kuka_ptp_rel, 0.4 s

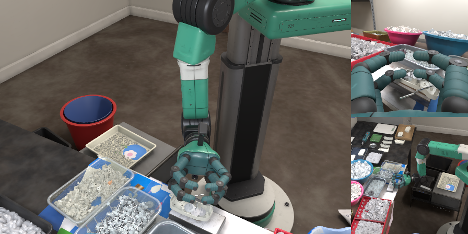R joints 60 90 96 138 97 -101, 497 -418 789, 95 -30 4, -31 -94 12, 12, tips 18 -14 130, 18 14 131, -18 14 131, -18 -14 130. Torso joints 831. Camera 916 -596 1311, -77 23 -59, 29 96 0

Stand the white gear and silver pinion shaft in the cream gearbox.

PTP_REL {A1 1.18, A2 -4.76, A3 6.74, A4 -1.37, A5 1.35, A6 -1.47}
